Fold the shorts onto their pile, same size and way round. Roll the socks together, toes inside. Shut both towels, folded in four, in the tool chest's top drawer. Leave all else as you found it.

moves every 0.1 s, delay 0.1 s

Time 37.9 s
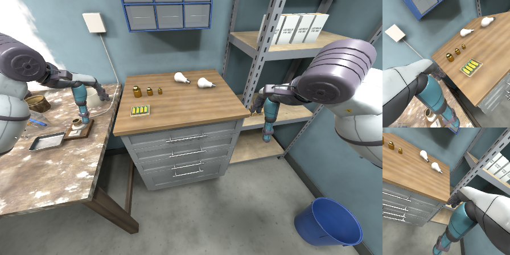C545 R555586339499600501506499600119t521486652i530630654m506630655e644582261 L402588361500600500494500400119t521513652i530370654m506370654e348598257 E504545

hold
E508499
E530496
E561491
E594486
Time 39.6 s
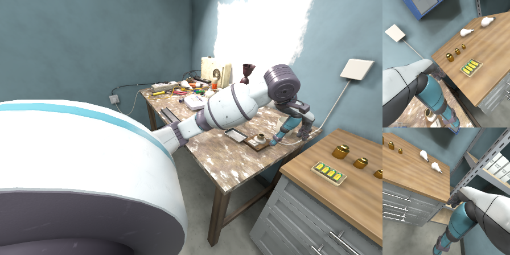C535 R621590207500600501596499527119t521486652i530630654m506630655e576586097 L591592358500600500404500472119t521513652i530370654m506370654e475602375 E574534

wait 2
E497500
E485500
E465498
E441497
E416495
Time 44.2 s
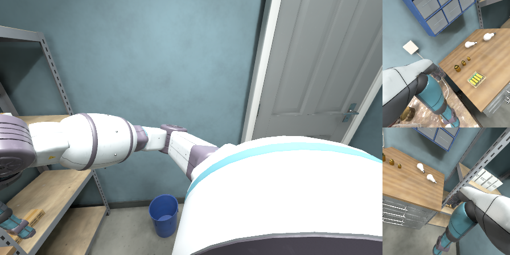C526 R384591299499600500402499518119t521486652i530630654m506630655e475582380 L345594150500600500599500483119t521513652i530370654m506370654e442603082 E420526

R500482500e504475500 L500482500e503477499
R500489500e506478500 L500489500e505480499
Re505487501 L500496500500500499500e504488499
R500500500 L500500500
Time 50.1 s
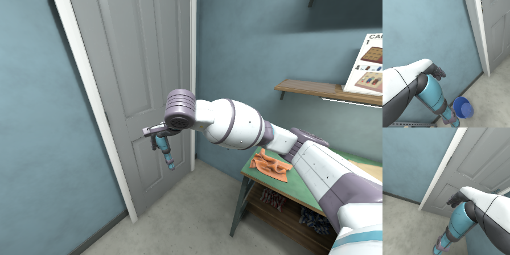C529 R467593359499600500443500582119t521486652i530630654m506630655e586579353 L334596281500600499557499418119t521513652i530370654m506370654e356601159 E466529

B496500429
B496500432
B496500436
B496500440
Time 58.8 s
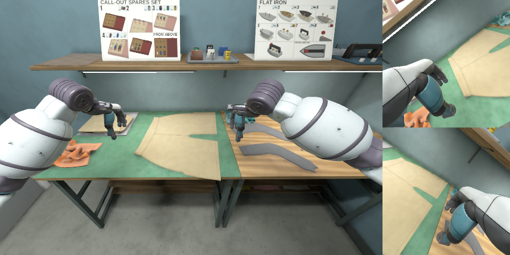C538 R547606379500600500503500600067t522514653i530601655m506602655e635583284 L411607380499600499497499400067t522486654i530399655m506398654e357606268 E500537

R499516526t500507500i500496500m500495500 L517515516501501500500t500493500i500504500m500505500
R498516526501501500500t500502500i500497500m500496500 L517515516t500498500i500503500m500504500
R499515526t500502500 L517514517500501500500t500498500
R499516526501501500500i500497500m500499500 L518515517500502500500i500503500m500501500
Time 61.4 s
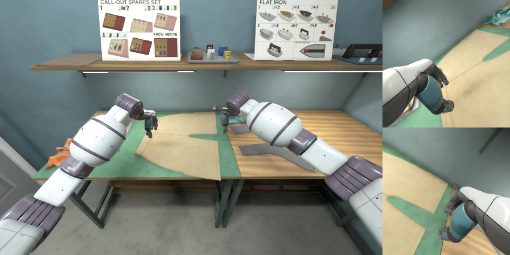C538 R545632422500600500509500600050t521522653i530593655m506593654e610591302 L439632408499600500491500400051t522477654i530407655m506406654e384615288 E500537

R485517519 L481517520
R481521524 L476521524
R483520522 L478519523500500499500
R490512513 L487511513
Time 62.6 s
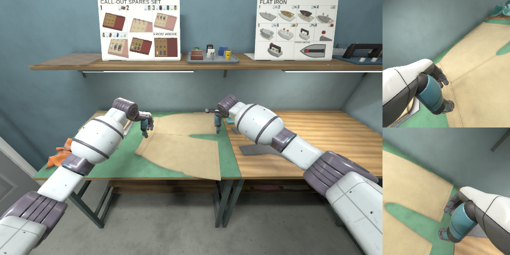C538 R537640432500600500509500600050t521522653i530593655m506593654e598593308 L429641418500600500491500400051t522477654i530407655m506406654e386614289 E500537

hold
hold
B503500500
B513500499
B527500499
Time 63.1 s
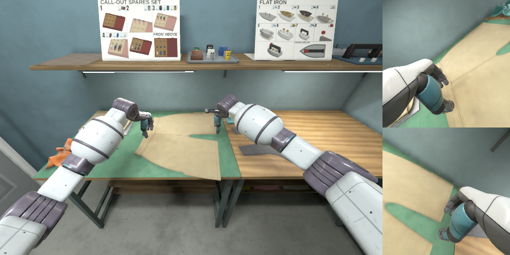C538 R537640432500600500509500600050t521522653i530593655m506593654e598593309 L429640418500600500491500400051t522477654i530407655m506406654e385614290 E500537

B540500499
B551499499
B558499498
B561500498
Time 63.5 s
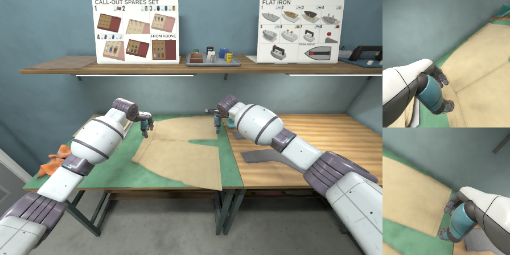C537 R537640432500600501509499600050t521522653i530593655m506593654e599593309 L429640418500600500491500400051t522477654i530407655m506406654e386614290 E500537

R500499500 B560500498
B555500499
B547500499
B537500499
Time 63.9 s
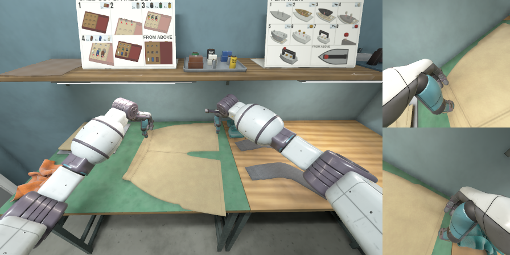C538 R537641432500600500509500600050t521522653i530593655m506593654e598592308 L429641417500600500491500400051t522477654i530407655m506406654e386614289 E500537

B524500499
B510500500
hold
hold
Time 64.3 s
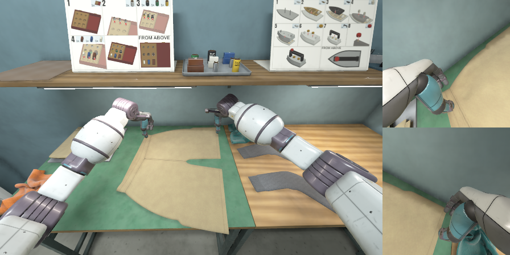C538 R537641431500600500509501600050t521522653i530593655m506593654e598592307 L429641417500600499491499400051t522477654i530407655m506406654e385614288 E500537

hold
hold
hold
hold
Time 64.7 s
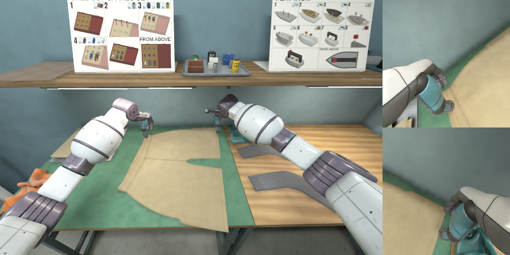C538 R537640432500600500509500600050t521522653i530593655m506593654e598593309 L429640418500600500491500400051t522477654i530407655m506406654e385614290 E500537

hold
hold
hold
R498506507 L498505503
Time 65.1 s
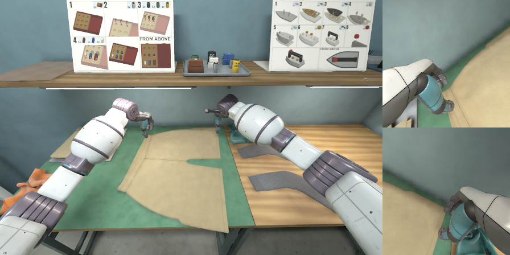C538 R537640432500600500509500600050t521522653i530593655m506593654e598593309 L429640418500600500491500400051t522477654i530407655m506406654e385614290 E500537

R496511513 L496510505
R494512515 L495513506
R493511515500499500500 L496512506500499500500
R495512515 L496511506
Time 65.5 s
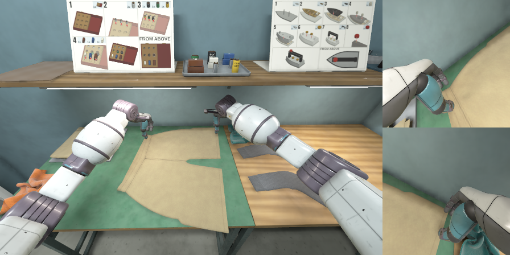C538 R535644437499600500509500600050t521522653i530593655m506593654e591592312 L428645420500600500491500400051t522477654i530407655m506406654e387615290 E500537

R495512514 L496510505
R497512508 L497511503
R498511503 L499511501
R501511500 L500511500
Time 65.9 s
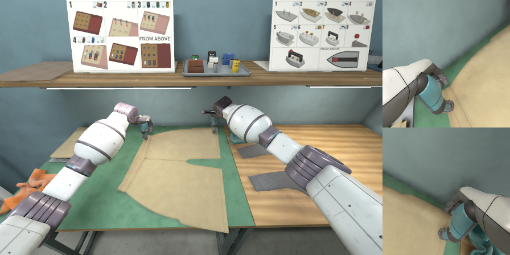C538 R533649442499600499508501600050t521522653i530593655m506593654e586592314 L427649421500600500491500400051t522477654i530407655m506406654e388615290 E500537

R501510499 L500510500
R500507499 L500507500
R500503500
Rm500501500
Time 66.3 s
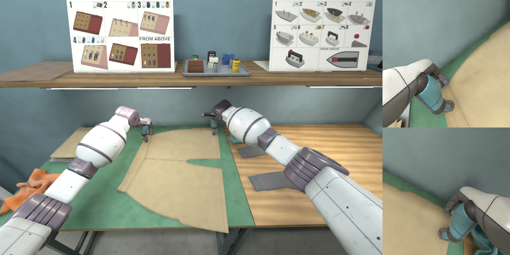C538 R533652442500600500508500600050t521522653i530593655m506593654e586594313 L426653421500600500491500400051t522477654i530407655m506406654e388617289 E500537

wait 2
Rt500501501
L500500500
L500499500
hold
Rm500501501
hold
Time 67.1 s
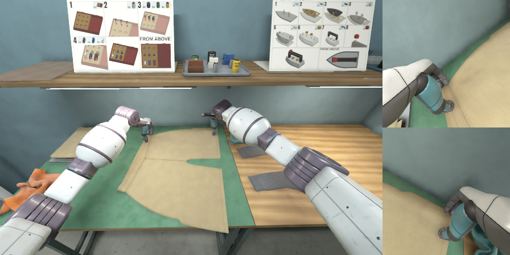C538 R533652442499600500508500600050t521523654i530593655m506593655e586594314 L426653421500600500491500400051t522477654i530407655m506406654e388617289 E500537

Ri501500500
R500505500m499501501 L500502501
R500507500t500500499 L500504501
R500508500 L500505500
hold
Rm500502501
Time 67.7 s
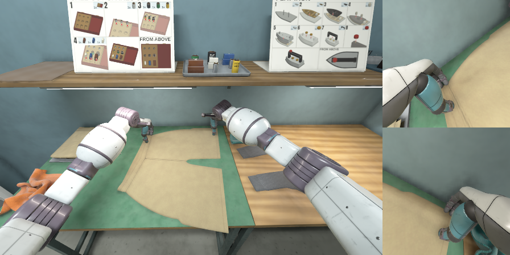C538 R533652443500600501508499600050t521522653i530593655m506592654e586594314 L426654421500600500491500400051t522477654i530407655m506406654e388617289 E500537

hold
Rt500502500m500503501
hold
Ri500501500
L500502502
Rt501502500m500503501
hold
Rm500504500
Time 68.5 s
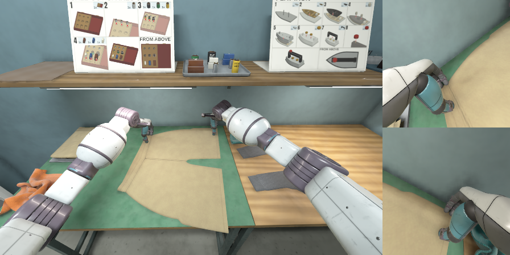C538 R533652442500600501508499600051t521522653i530593654m506593654e586594314 L426654422500600500491500400051t522477654i530407655m506406654e388617289 E500537

Rm500504501
hold
R500506500 L501503501
R500504500 L501505501
Rt501502501
hold
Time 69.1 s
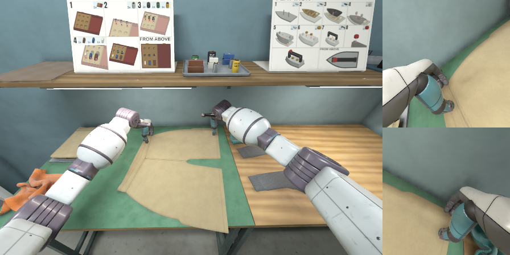C538 R533652442500600500508500600050t521523653i530594654m506594654e586594314 L427655421500600500491500400051t521478654i530407655m506406654e388618289 E500537

R500504500 L500502501
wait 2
Ri500499500
Rt501501499 Lt500499499
Rt501500499m500502500 L500504501
L500505501
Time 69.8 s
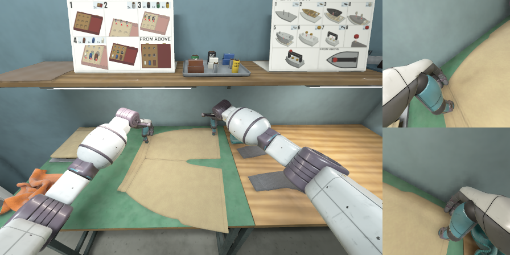C538 R533652442500600500508500600050t521524654i530594655m506594655e586594314 L427655422500600500491500400051t521478653i530407655m506406654e389617289 E500537

Rm500502501 Lt500499500m500500501
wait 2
Ri500499500 Lt500498500
Rt500502500i500498500m500499500 Li500502500m500502500
Rt500504500i500495500m500495500 Lt500495500i500505500m500505500
hold
R500503500t500505500m500498500
